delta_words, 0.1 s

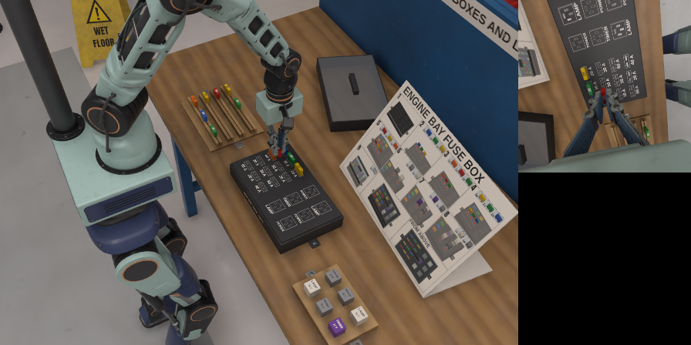R 41 1040 923, 0 100 0, -89 0 -46, 8. Base. Camera 1156, 0 78 63, 100 1 0

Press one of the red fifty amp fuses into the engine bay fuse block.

R right 4 down 14 near 9 tipaway 0 close 8 B500500500
